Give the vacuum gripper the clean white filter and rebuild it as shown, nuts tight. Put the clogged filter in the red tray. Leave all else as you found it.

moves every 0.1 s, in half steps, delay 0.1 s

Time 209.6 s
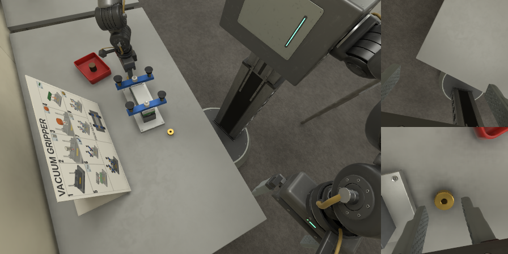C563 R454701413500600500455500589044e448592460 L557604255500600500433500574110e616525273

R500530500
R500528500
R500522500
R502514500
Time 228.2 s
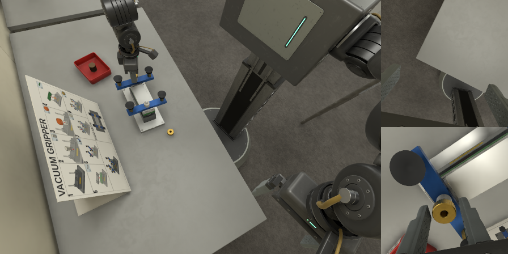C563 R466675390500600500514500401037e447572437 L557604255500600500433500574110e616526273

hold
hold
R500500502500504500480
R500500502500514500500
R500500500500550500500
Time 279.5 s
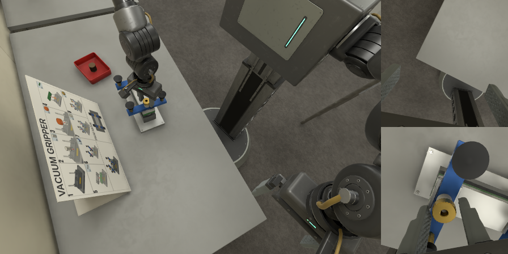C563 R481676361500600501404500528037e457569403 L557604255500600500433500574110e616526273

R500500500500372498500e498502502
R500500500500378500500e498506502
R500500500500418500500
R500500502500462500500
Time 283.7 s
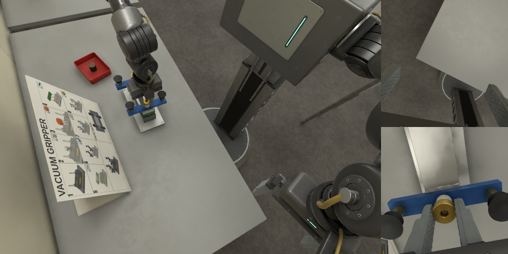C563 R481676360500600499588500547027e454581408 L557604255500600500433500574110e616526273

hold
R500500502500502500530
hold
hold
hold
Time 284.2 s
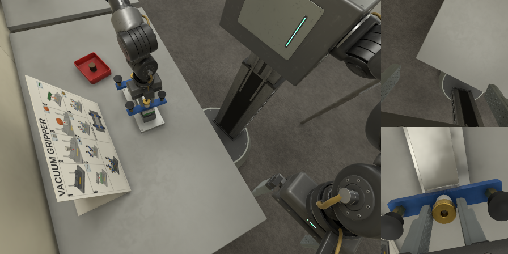C563 R481676360500600500589500546046e453581408 L557604255500600500433500574110e616526273

hold
hold
R500496500
R500478500
R502456500
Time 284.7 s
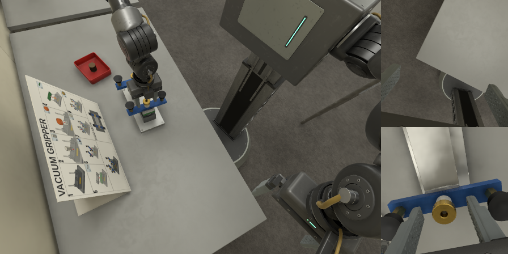C563 R481676360500600500589500546056e453580409 L557604255500600500433500574110e616526273

R514430505e506432500
R529412511e510406501
R539400516e512404505
R541400518e514420507
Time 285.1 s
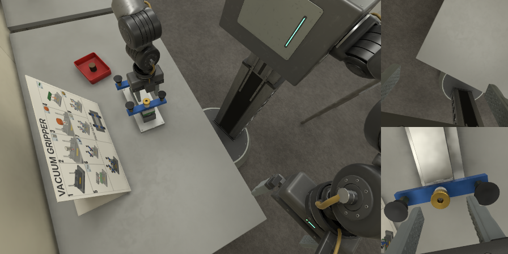C563 R484662362500600499589501546056e455566409 L557604255500600500433500574110e616526273

R539410516e518414507
R533426514e522422505
R523446511e518440507
R516464507
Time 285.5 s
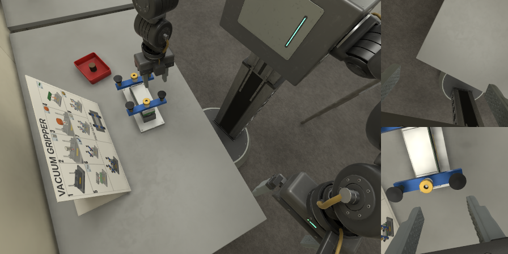C563 R491646365500600499589501546056e458551411 L557604255500600500433500574110e616526273

R508482504
hold
R500500500
hold
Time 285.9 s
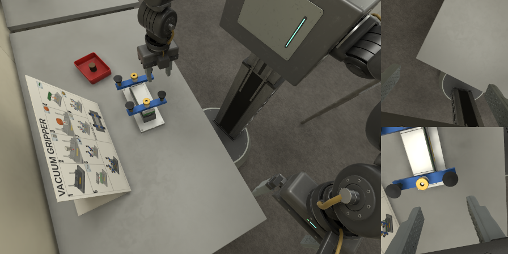C563 R492642365500600499589500546056e459549411 L557604255500600500433500574110e616526273

hold
hold
hold
hold
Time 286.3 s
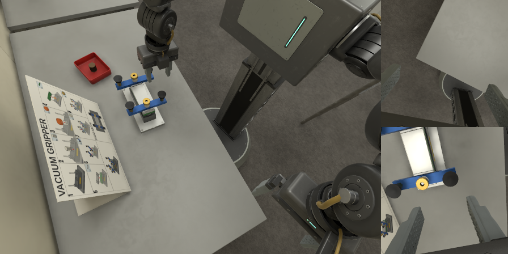C563 R492642365500600500589500546056e459549411 L557604255500600500433500574110e616526273

hold
hold
hold
hold
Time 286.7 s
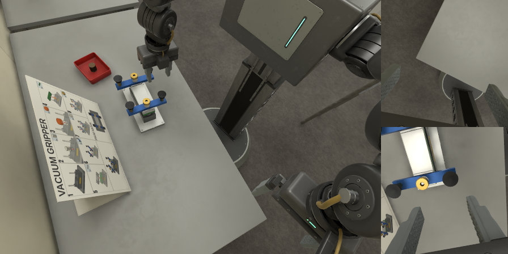C563 R492642365500600500589500546056e459549411 L557604255500600500433500574110e616526273

done
